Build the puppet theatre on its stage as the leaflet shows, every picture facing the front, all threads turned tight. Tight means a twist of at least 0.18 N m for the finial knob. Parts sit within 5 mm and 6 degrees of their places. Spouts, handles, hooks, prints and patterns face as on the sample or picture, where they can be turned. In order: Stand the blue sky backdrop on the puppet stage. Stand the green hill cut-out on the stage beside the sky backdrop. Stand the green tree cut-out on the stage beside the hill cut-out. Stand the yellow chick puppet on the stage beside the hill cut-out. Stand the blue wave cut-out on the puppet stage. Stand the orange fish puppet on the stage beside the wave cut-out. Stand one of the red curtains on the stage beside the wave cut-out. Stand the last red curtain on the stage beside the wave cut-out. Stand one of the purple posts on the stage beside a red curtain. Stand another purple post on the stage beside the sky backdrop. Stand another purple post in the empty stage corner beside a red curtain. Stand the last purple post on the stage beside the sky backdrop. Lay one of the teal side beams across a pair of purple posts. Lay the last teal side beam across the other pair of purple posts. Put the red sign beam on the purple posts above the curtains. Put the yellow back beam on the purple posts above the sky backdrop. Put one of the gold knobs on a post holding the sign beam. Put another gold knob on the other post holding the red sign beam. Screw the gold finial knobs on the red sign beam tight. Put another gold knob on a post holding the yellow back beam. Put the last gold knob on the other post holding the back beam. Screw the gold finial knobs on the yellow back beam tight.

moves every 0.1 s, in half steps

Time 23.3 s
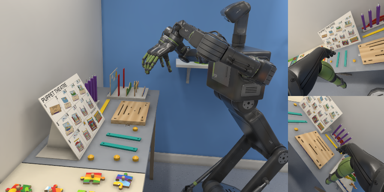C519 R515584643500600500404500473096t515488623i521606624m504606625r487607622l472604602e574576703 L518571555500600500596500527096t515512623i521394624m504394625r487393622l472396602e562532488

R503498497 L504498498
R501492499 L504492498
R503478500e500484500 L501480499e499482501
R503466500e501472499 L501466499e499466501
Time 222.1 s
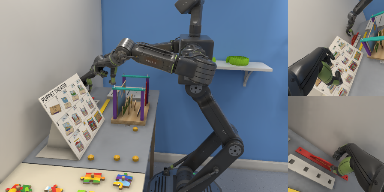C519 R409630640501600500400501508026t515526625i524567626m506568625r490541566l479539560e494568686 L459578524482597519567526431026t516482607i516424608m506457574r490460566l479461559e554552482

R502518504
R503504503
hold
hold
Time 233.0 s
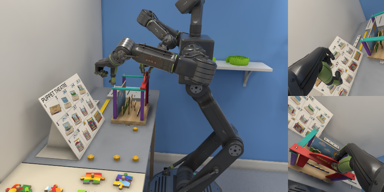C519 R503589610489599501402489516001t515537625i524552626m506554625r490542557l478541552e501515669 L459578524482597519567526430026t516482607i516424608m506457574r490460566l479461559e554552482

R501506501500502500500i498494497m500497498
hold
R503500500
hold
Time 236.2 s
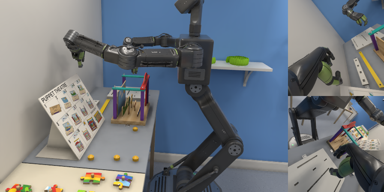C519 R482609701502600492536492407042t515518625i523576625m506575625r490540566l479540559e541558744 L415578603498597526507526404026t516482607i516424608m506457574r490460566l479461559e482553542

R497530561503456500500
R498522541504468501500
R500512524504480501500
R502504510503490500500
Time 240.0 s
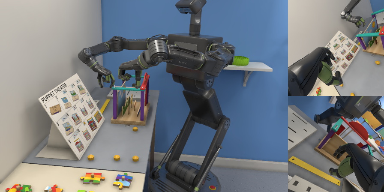C519 R443615632507600500600493494042t515518625i523576625m506575625r490540566l479540559e454559691 L484577510479597515578526444026t516482607i516424608m506457574r490460566l479461559e574554523

hold
B500500500
Rt500499500i500502501m500499499
Rt500491501i498511502m499486492
Rt500480501i495519501m499472474
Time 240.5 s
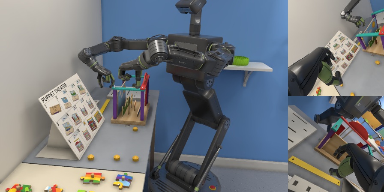C519 R443615632507600500600493494045t515516625i523580626m506571623r490540566l479540559e454559691 L484577510479597515578526444026t516482607i516424608m506457574r490460566l479461559e574554523

Rt500474499i493525498m500472462
Rt500479497i494519496m501486464
Rm501497478
Rm501498491
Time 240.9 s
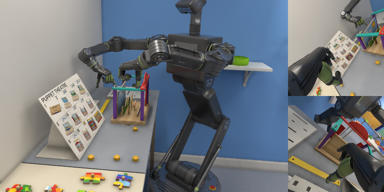C519 R443615632507600500600493494070t515489623i516603625m506545580r490540566l479540559e454559691 L484577510479597515578526444026t516482607i516424608m506457574r490460566l479461559e574554523

Rm500499494
hold
Ri500504499
R503502500t500512501i500493500
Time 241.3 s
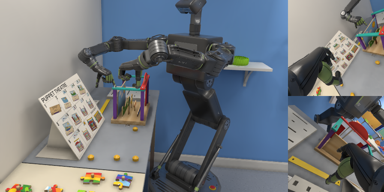C519 R443615632507600500600493494070t515488623i515602625m506544574r490540566l479540559e454559691 L484577510479597515578526444026t516482607i516424608m506457574r490460566l479461559e574554523

R503518500t500510503i500492502
R504538501t500522503i500481503m500500498r500500498l500500499
R504562501t500504500i500496500m501500500r500500501l500500501
R504580501t500503499i500501499m500500501
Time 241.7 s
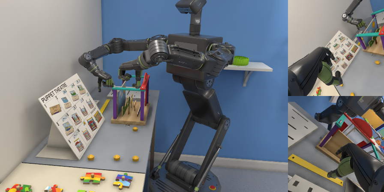C519 R443624632507600500600493494045t515506626i515588627m506544573r490540565l478539559e454563690 L484577510479597515578526444026t516482607i516424608m506457574r490460566l479461559e574554523

R503584500t500495498i500505498m500500501
R503576500t500500499i500500499e500526479
R503558500t500513500i500486500m500500498r500500498l501500499
R503536500t500501500i500499500m500499500r499500500l501500500
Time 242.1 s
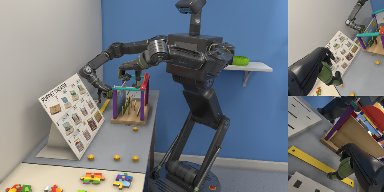C519 R443641632508600500600492494046t515505625i515588626m506544574r490540566l479539560e455569687 L484577510479597515578526444026t516482607i516424608m506457574r490460566l479461559e574554523

R503516500i500502500m500500501
R503502500m500500501r500500501
hold
R503496500501500501500
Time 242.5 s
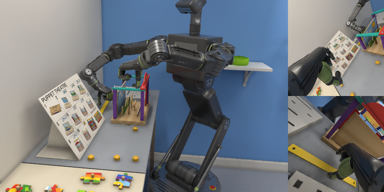C519 R443643632507600500600493494048t515503625i515590626m506543574r490540566l479539560e455570686 L484577510479597515578526444026t516482607i516424608m506457574r490460566l479461559e574554523

hold
hold
R504510501
R504522501
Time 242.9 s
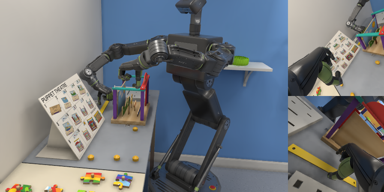C519 R444644632507600500600493494049t515503625i515590626m506544574r490540566l479539560e455570686 L484577510479597515578526444026t516482607i516424608m506457574r490460566l479461559e574554523

R509520502
R514514502
R520506502
R523500499
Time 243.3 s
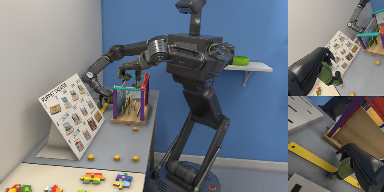C519 R446648632507600500600493494049t515503625i515590626m506544574r490540566l479539560e455572686 L484577510479597515578526444026t516482607i516424608m506457574r490460566l479461559e574554523

R514496499
hold
R503498500
hold
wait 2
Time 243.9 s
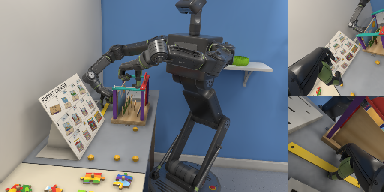C519 R448648632507600500600493494049t515503625i515590626m506544574r490540566l479539560e455572687 L484577510479597515578526444026t516482607i516424608m506457574r490460566l479461559e574554523

R501492501t501505496i500493490
R499486501t501511488i500489483
R497480500500500503500t501511483i501490484
R494478500t500508486i501492491
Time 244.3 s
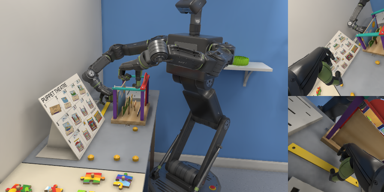C519 R447645632506600500600494494030t517515611i516577609m506544574r490540566l479539560e455571688 L484577510479597515578526444026t516482607i516424608m506457574r490460566l479461559e574554523

R489480501500498506500t500506492i501497497
R486486501499498507500t500503497i501497499
R489502501500498506500i500499500
R492516501502500504500t500504500i501495499m500500498r500500498l500500498
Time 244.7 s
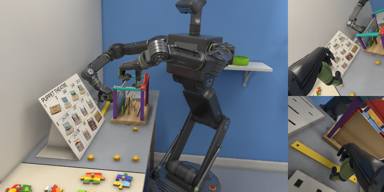C519 R443645632502600501600498495025t517519606i517574607m506544574r490540566l479539560e455570687 L484577510479597515578526444026t516482607i516424608m506457574r490460566l479461559e574554523

R494520500500500503500t500501501i500498500m500500499r500500499l500499500
R496516499500500503500t500505499i501494498m500500498r500500498l500500498
R499512499t500499500i499502501m500500501r500500501l500500501
R500508500t500499500
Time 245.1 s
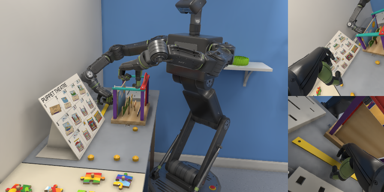C519 R442649632501600501600499495020t516522606i517571607m506543573r490540565l479539559e455572686 L484577510479597515578526444026t516482607i516424608m506457574r490460566l479461559e574554523

R501502501499500501500
R503498500i500501500e498496496
Re497496492
hold
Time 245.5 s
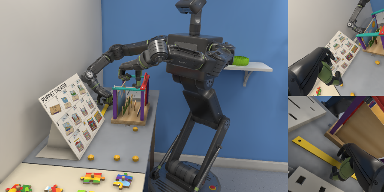C519 R442649632500600500600500495023t516521606i517573608m506544574r490540566l479539560e455571685 L484577510479597515578526444026t516482607i516424608m506457574r490460566l479461559e574554523

hold
R501508501
R503518503501500501500
R503522503
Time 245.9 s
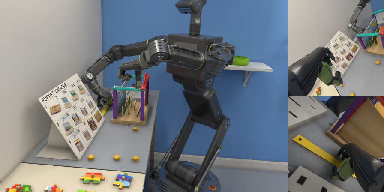C519 R442652632500600501600500495023t517521606i517573608m506544574r490540566l479539560e455572685 L484577510479597515578526444026t516482607i516424608m506457574r490460566l479461559e574554523

R503518503
R504510501
hold
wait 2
Rt500505500i500496501
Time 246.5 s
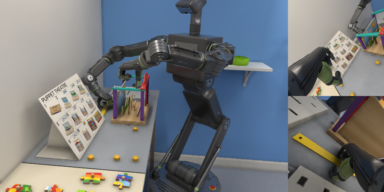C519 R442654632500600501600500495022t517520606i517572607m506544574r490540566l479539560e455573684 L484577510479597515578526444026t516482607i516424608m506457574r490460566l479461559e574554523

hold
Ri500496501
Rt501503500i501496501
Ri501496500
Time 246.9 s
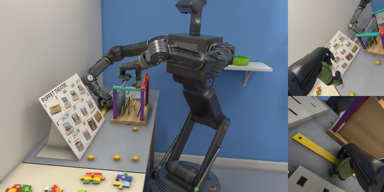C519 R442654632500600501600500495014t517526606i518567607m506544574r490540566l479539560e455573684 L484577510479597515578526444026t516482607i516424608m506457574r490460566l479461559e574554523

Rt500497500i500496500
Ri500496500
R501500501i500496501
Ri500496501
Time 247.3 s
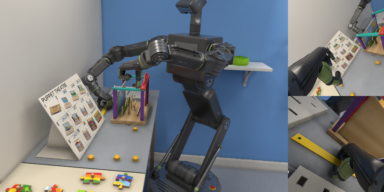C519 R442654632500600501600500495015t517523606i518562607m506543574r490540566l479539560e455573684 L484577510479597515578526444026t516482607i516424608m506457574r490460566l479461559e574554523

Ri500496501
Ri500496500
Ri500496500
Ri500500501
Rt500504499i500497499m500500499r500500499l500500499
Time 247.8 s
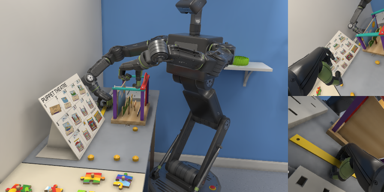C519 R442654632500600501600500495014t517522606i518559607m506543574r490540566l479539560e455573684 L484577510479597515578526444026t516482607i516424608m506457574r490460566l479461559e574554523

Rt501509498i501494497m500500497r500500497l500500497
Rt501511497i502492495l501500497
Rt501508497m500500497r500500497
Rt500506497i502490495m500500497r500500497l501501498
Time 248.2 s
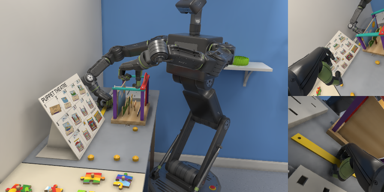C519 R442654632500600501600500495010t518527606i519561608m506544571r490540563l479539557e455573684 L484577510479597515578526444026t516482607i516424608m506457574r490460566l479461559e574554523

Rm500500497l501500498
Rm500500497r500500497l500500498
Rm500500497r500500497l500500498
R504496501
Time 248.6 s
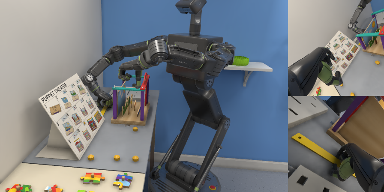C519 R442654632500600501600500495009t518528606i519562608m506544567r491540560l479540554e455573684 L484577510479597515578526444026t516482607i516424608m506457574r490460566l479461559e574554523

R504486501m500500497r500501498l500501498
R506468500
R507452495
R512434492m500501498r499501498l500501498
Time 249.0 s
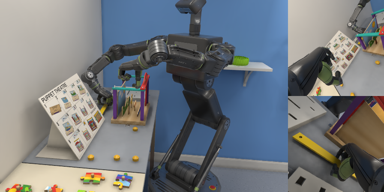C519 R442648632500600501600500495009t518528607i519562608m506544564r491541558l479541552e455571686 L484577510479597515578526443026t516482607i516424608m506457574r490460566l479461559e574554523

R519414490e497466516
R522400487499502499500e498458520
R525392484r500502499e498460514
R525390484499502499500e498462509
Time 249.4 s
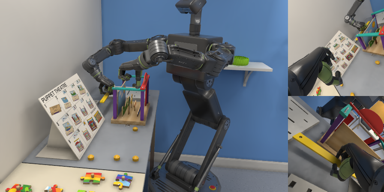C519 R446627629500600500600500494010t518528607i519562608m506545562r490542556l478542551e455562691 L484577510479597515578526444026t516482607i516424608m506457574r490460566l479461559e574554523

R526388483
R526386483499502499500
R525386484
R534398477499502499500
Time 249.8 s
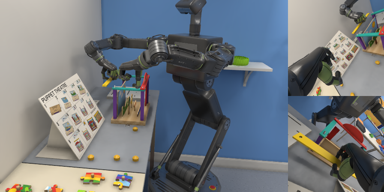C519 R451602625500600499600500493010t518528607i519562608m506545562r490543555l478542551e455555692 L484577510479597515578526444026t516482607i516424608m506457574r490460566l479461559e574554523

R552418463499502499500
R561448455499504499500e496476475
R561484455496504499500
R546510466
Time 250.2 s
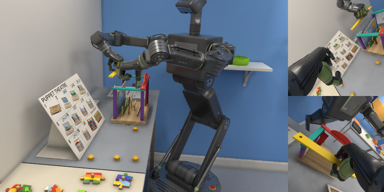C519 R463591616501600497600499490010t518528607i519562608m506545562r490543555l478542551e454551688 L484577510479597515578526444026t516482607i516424608m506457574r490460566l479461559e574553523

R523524486
R507522498t498503497
R501512501
hold
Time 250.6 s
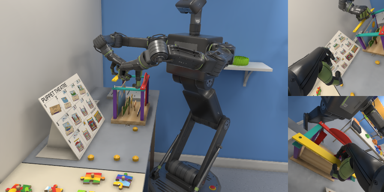C519 R466595614501600496600498490010t518528606i519562608m506545562r490543555l478542551e454553687 L484577510479597515578526444026t516482607i516424608m506457574r490460566l479461559e574554523

hold
hold
R504506501501502499500
R504514501i502488493
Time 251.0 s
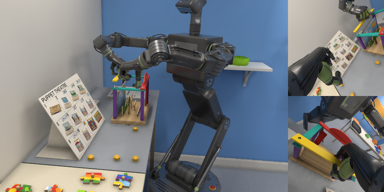C519 R466596614502600496599498490010t517528606i519562608m506545562r490543555l478542551e453553687 L484577510479597515578526444026t516482607i516424608m506457574r490460566l479461559e574553523

R504512501500502497500
R503508500
R501508501
R501508501
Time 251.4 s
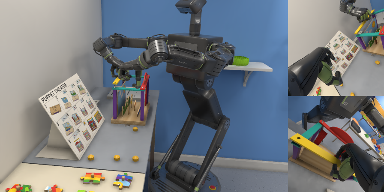C519 R466599614503600496599497489010t517528606i519562608m506545562r490543555l478542551e454554688 L484577510479597515578526444026t516482607i516424608m506457574r490460566l479461559e574553523

R503504500
R503500500
hold
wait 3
R503498503
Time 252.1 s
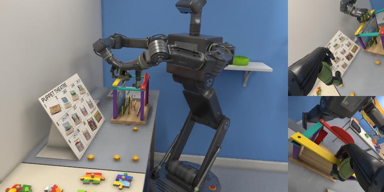C519 R466600614503600496599497489010t517528606i519562608m506545562r490543555l478542551e454555688 L484577510479597515578526444026t516482607i516424608m506457574r490460566l479461559e574553523

hold
hold
hold
R503494500497500500500
R503490500494500500500
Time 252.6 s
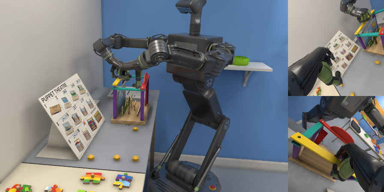C519 R466600614503600495599497489010t517528606i519562608m506545562r490543555l478542551e454555688 L484577510479597515578526444026t516482607i516424608m506457574r490460566l479461559e574553523

R501488501494500500500
R501490501494500500500
hold
R501500501
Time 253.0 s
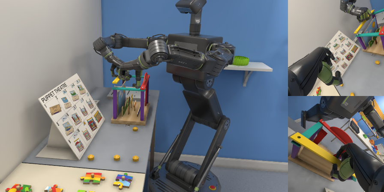C519 R466598614503600492599496489010t517528606i519562608m506545562r490543555l478542551e454554690 L484577510479597515578526444026t516482607i516424608m506457574r490460566l479461559e574553523

R503502500
R503500497
R505500497
R506500500
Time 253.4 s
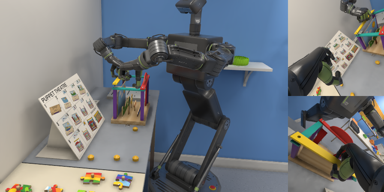C519 R466599614503600492599496489010t517528606i519562608m506545562r490543555l478542551e454555689 L484577510479597515578526444026t516482607i516424608m506457574r490460566l479461559e574553523

R504498504
R503498505
R503500503
R501500499
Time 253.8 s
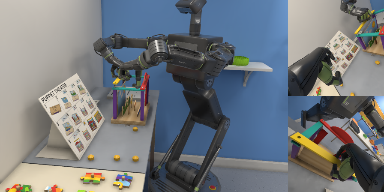C519 R466599614503600492599496489010t517528606i519562608m506545562r490543555l478542551e454555690 L484577510479597515578526444026t516482607i516424608m506457574r490460566l479461559e574553523

R501502499
hold
R501500501
hold
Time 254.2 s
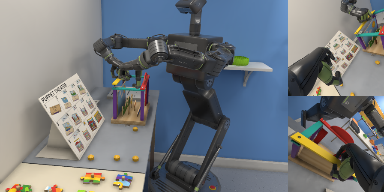C519 R466600614503600492599496489010t517528606i519562608m506545562r490543555l478542551e454555690 L484577510479597515578526444026t516482607i516424608m506457574r490460566l479461559e574553523

hold
Rt500503498
R503498500
R503498500501502501500
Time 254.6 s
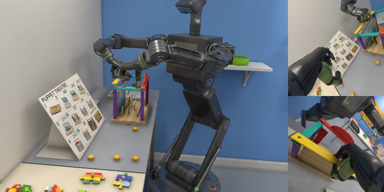C519 R466600614503600492599496489010t518528606i519562608m506545562r490543555l478542551e454555690 L484577510479597515578526444026t516482607i516424608m506457574r490460566l479461559e574553523

R503500500503502500500
R504502501503500500500
R503502503503500500500
R501500499
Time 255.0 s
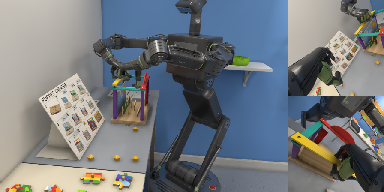C519 R466601614503600494599496488010t518528606i519562608m506545562r490543555l478542551e454555689 L484577510479597515578526444026t516482607i516424608m506457574r490460566l479461559e574553523

R502498494
R504498496501500501500
R504498501
R503498505
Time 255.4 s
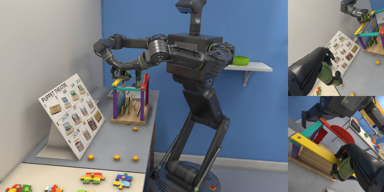C519 R466601614503600495599497488010t518528606i519562608m506545562r490543555l478542551e454555688 L484577510479597515578526444026t516482607i516424608m506457574r490460566l479461559e574553523

R503498508500500500500
R502498504501500499500
R501500499
R503502497503500500500
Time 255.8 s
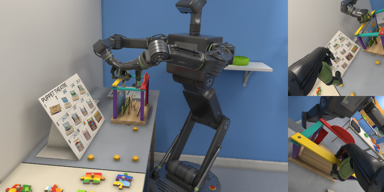C519 R466601614503600496599496488010t518528606i519562608m506545562r490543555l478542551e454556688 L484577510479597515578526444026t516482607i516424608m506457574r490460566l479461559e574553523

hold
R501504499
R501506501
R501504501
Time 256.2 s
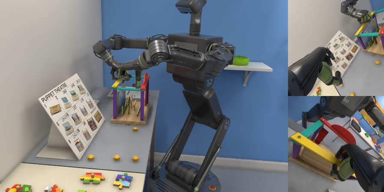C519 R466603614503600497599496488010t518528606i519562608m506545562r490543555l478542551e454556688 L484577510479597515578526444026t516482607i516424608m506457574r490460566l479461559e574553523

hold
hold
R503498500t500502500i501491495 L521498497500496500500
R504500498501500499500t500501500i500497499 L539498495500492500500
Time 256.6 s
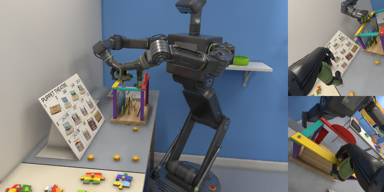C519 R466603614504600497599496488010t518528607i519562608m506545562r490543555l478542551e454556688 L487577510479597515580526445026t516482607i516424608m506457574r490460566l479461559e576554522

R504500498t500499500i500501500 L563498489500486500500
R504496498t500497500i500503500 L583498485500482500500
R504482501t499494500i500505500 L601498482501478501500
R505464497501502501500t497489501i498514499m500499505r500498504l500499504e500482494 L611498483501476501500e628508485
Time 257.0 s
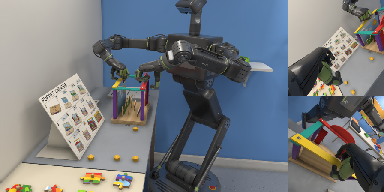C519 R466601614504600497599496488017t517523607i519566608m506545563r490543556l478541551e453556687 L505578506477597511587526458026t516482607i516424608m506457574r490460566l479461559e598558516

R514458481501516501500t498492500i497511499m500499506r500499503l500499503e500476494 L617498483500476500500
R529462461500534500500t500497499m500501507r500498506l501498506 L615498481500476500500
R540476442500550500500i499501500m500500506l500499503 L615500481500474500500
R545490428501562501500t500501499m500500505 L615498481501474499500
